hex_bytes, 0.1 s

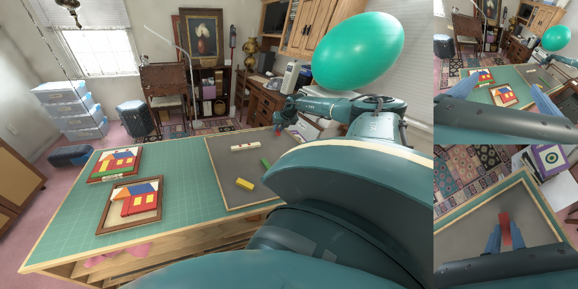R 338 436 676, 2 92 40, 100 1 -6, 20. L -438 109 103, 33 33 88, 94 -8 -33, 110. Base. Head -43 39. Camera 1355, 0 63 78, 100 0 0

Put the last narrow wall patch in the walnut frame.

78B71176180E8027E8E80800800800800800800000800800800800800
